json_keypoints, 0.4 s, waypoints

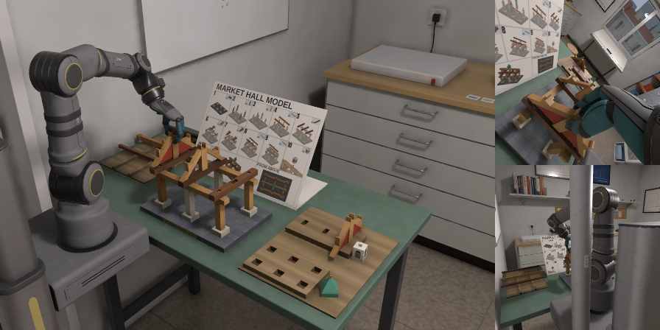R 367 -16 207, 0 1 -100, 6 -100 -1, 9, tips 13 27 104, 17 49 105, 3 48 105. Base. Camera -498 -949 803, 69 54 -48, 61 -79 0
{"arm": {"points": [366.1, -16.3, 327.0, 365.7, -1.1, 207.1, 367.4, -30.3, 207.0], "thumb": [12.7, 27.0, 104.0], "index": [17.4, 49.4, 104.9], "middle": [2.9, 48.5, 105.1]}, "base": [0.0, 0.0, 0.000]}

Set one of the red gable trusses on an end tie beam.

{"arm": {"points": [366.3, -16.4, 320.7, 366.2, -5.7, 200.8, 367.4, -25.6, 200.7], "thumb": [12.1, 30.5, 103.5], "index": [17.4, 47.9, 104.9], "middle": [3.4, 46.4, 104.6]}, "base": [0.2, 0.0, 0.000]}
